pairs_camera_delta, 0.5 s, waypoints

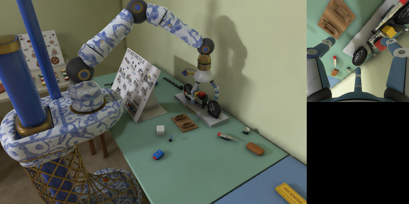R 244 -34 1030, 7 82 57, 77 -41 50, 119, tips 0 -68 146, 58 35 147, -58 35 147. Base. Camera 674, -3 -84 -54

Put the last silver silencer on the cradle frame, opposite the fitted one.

position x=+70 y=+145 z=-122 rotation rx=-2.3 ry=-15.2 rz=-7.9 grip=-2 thumb thumb_x=+0 thumb_y=+1 thumb_z=+0 index index_x=+0 index_y=+0 index_z=+0 middle middle_x=+1 middle_y=-2 middle_z=-1 | base forward=+0 left=+0 turn_left=+0.0
